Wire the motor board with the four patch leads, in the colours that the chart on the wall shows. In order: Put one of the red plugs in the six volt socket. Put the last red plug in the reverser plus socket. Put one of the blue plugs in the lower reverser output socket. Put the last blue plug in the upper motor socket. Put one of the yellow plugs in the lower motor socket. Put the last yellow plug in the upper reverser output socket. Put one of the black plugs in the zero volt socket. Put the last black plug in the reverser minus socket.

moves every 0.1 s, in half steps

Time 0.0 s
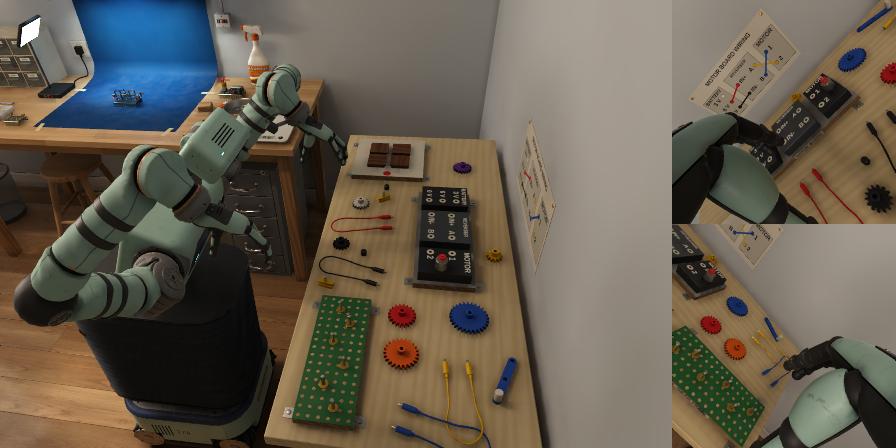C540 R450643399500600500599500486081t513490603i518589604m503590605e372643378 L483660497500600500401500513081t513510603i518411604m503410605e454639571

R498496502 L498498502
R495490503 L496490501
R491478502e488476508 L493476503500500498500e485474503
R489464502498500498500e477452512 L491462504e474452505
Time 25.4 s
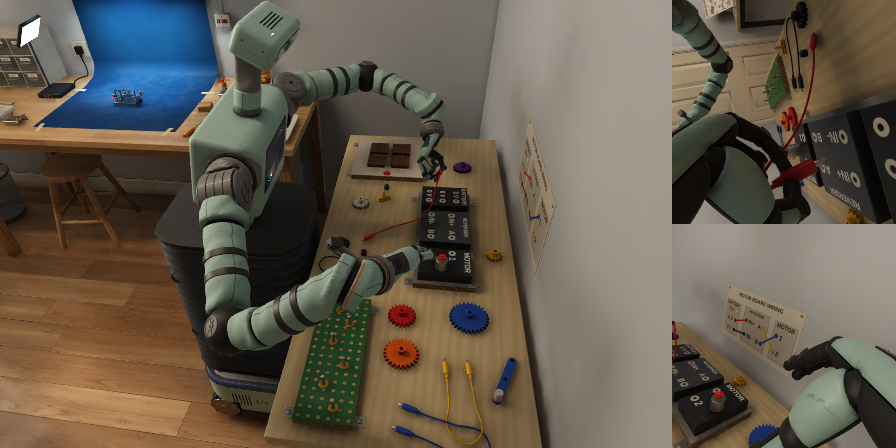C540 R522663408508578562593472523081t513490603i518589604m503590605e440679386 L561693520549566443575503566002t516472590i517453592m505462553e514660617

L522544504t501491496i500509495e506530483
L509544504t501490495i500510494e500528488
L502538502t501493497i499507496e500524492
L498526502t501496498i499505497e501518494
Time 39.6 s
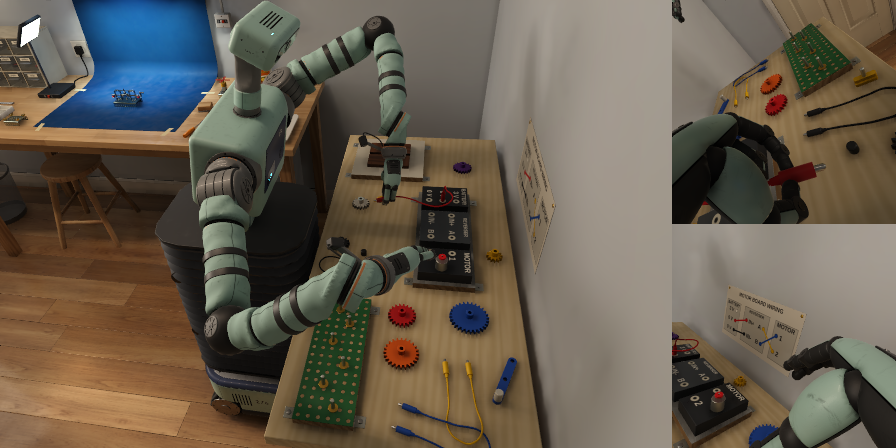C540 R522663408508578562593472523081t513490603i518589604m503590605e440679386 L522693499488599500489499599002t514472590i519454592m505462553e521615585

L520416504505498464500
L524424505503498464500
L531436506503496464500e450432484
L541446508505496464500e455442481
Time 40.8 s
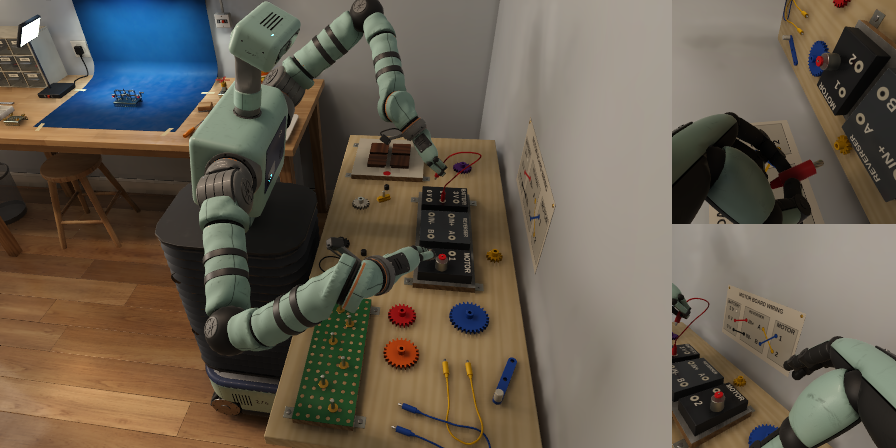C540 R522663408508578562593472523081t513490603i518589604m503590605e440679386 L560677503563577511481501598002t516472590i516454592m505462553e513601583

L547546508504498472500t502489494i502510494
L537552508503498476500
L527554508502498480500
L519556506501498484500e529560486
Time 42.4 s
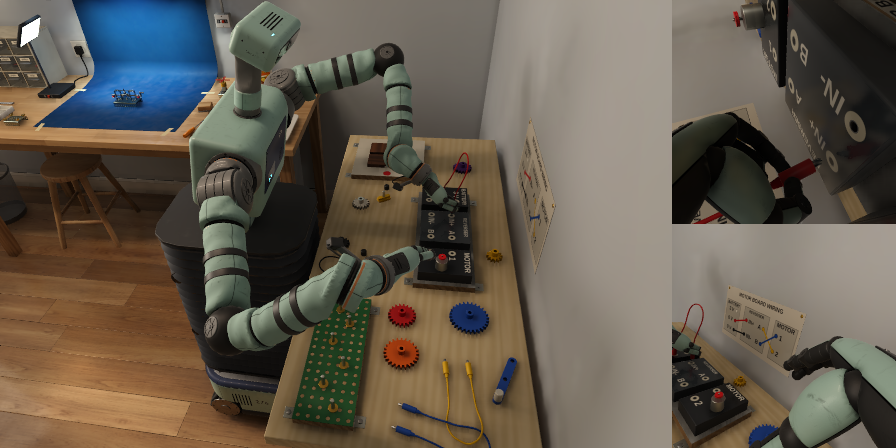C540 R522663408508578562593472523081t513490603i518589604m503590605e440679386 L570706505578561514480502598002t517472590i516454592m505462553e528631579

L499504506516512503500
L499506504512508502500t499490496
L500506502
L498504502
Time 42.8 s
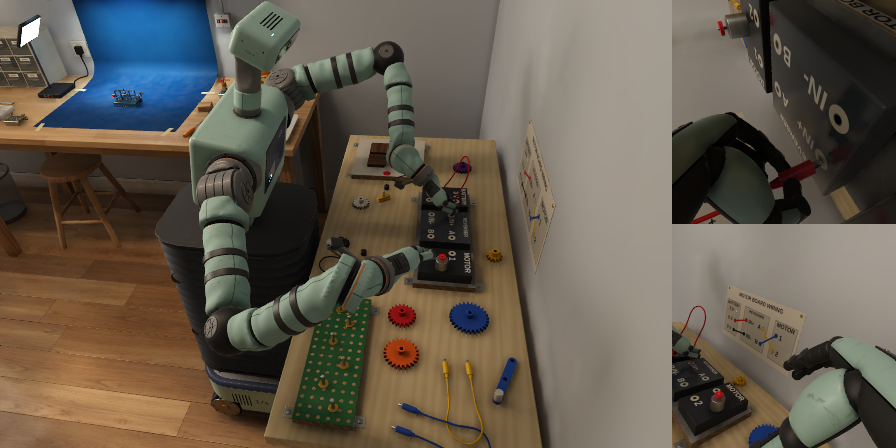C540 R522663408508578562593472523081t513490603i518589604m503590605e440679386 L570708505578561515485495599002t516472590i516454592m505462553e527630577

L498502502
L495504503
L493504505
hold
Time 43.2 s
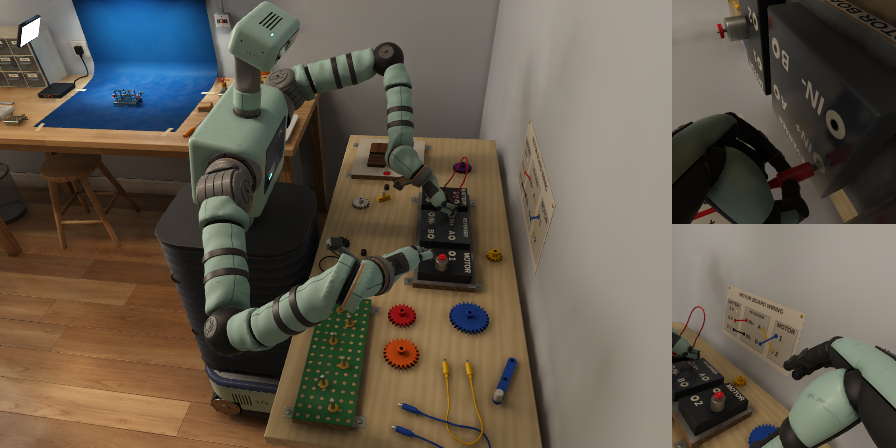C540 R522663408508578562593472523081t513490603i518589604m503590605e440679386 L570708505578561515485495599002t515472590i515453592m505462553e527630577

hold
hold
hold
L498498502
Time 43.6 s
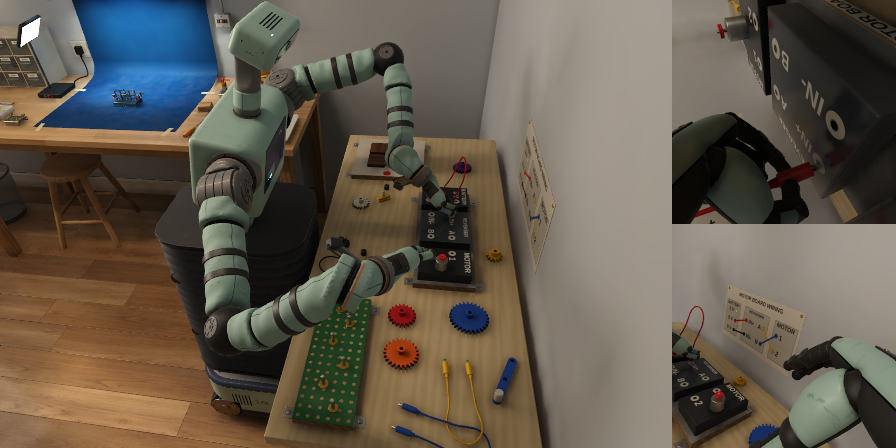C540 R522663408508578562593472523081t513490603i518589604m503590605e440679386 L570708505578561515485495599002t514472590i515453592m505462553e527630577

L496496499
L496500501
L497504504
L497504505
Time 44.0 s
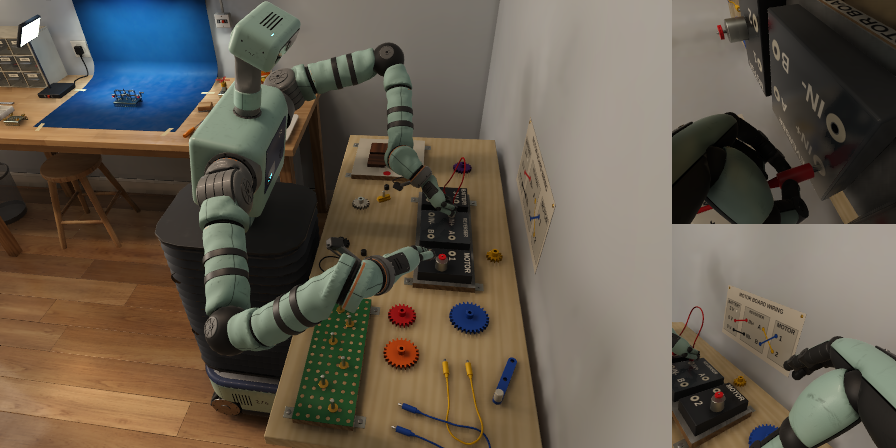C540 R522663408508578562593472523081t513490603i518589604m503590605e440679386 L569708505578561515485495599002t514472590i515454592m505462553e528631577

L497504504
L499504504
hold
Lt503487494i503513492
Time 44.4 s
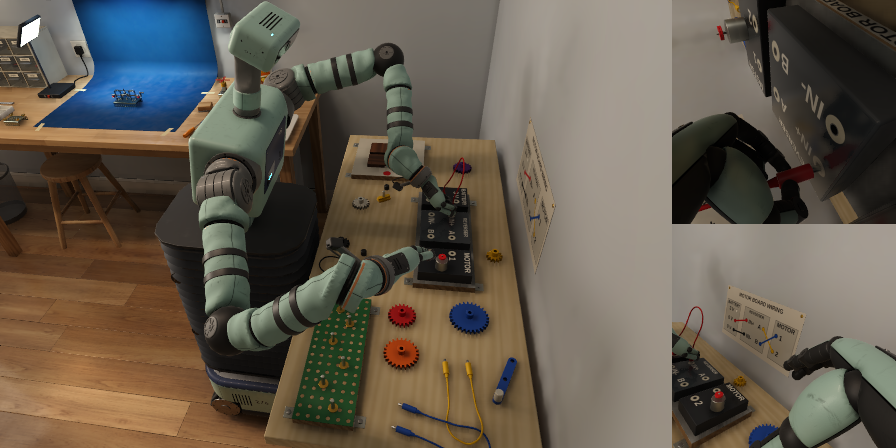C540 R522663408508578562593472523081t513490603i518589604m503590605e440679386 L569708505578561515485495599002t514472590i515454592m505462553e528631577

L499504506t504481489i504518486
L498506508t504479487i505520484
L498512510t504478487
L498520512i505521484
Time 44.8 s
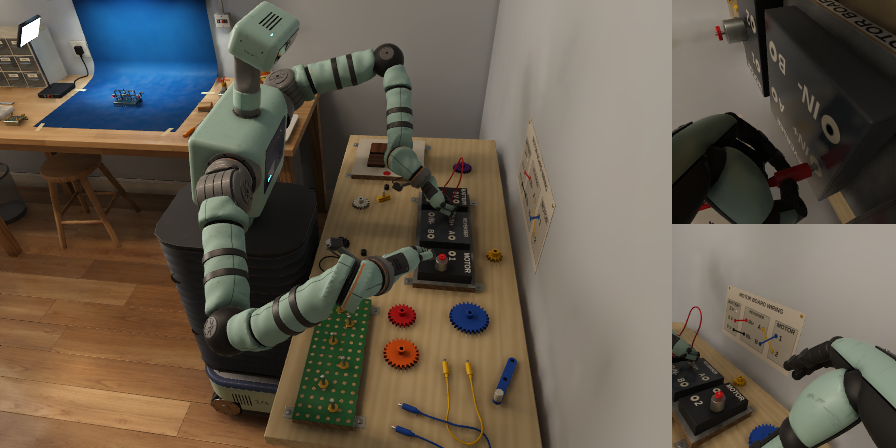C540 R522663408508578562593472523081t513490603i518589604m503590605e440679386 L569709505578561515485496599001t514471589i515453592m505462553e528631578

L497524514i505521483e503514496
L497526516e502514498
hold
hold
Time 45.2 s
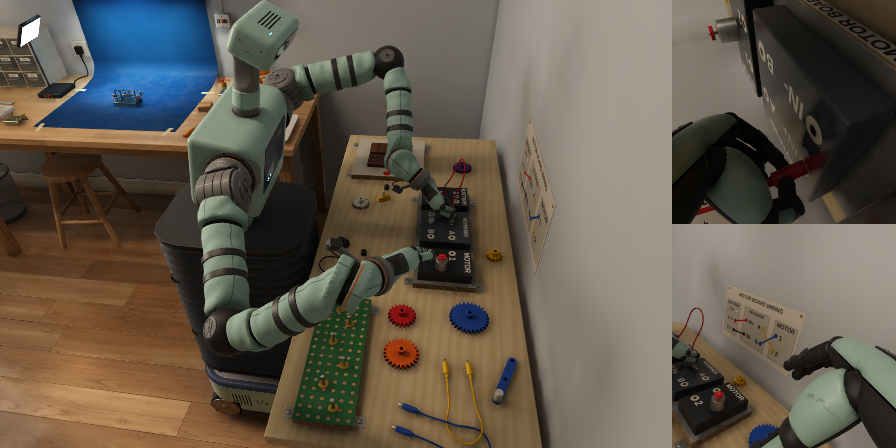C540 R522663408508578562593472523081t513490603i518589604m503590605e440679386 L569711506578561514485496599000t513469589i515451593m505462553e528633578

L496510507
L497502505
hold
hold
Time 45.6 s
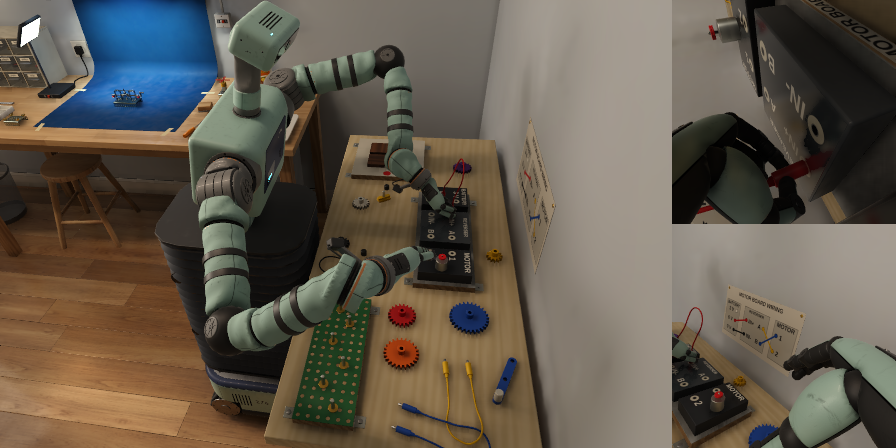C540 R522663408508578562593472523081t513490603i518589604m503590605e440679386 L569711506578561515485496599000t514469589i515451593m505462553e528632578

hold
L498498502t503483489i505522483
L498492498t503484490i505521484
Li505520485
L498496500t503484491i505520486
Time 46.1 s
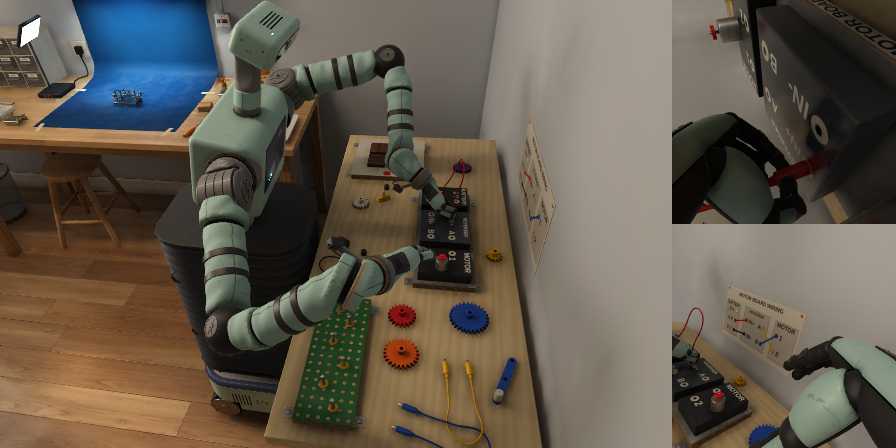C540 R522663408508578562593472523081t513490603i518589604m503590605e440679386 L569711505577562515485495599000t514470589i515452593m505462553e528632577

L496504501t502485491i504519487
L495514505
L497514505
hold
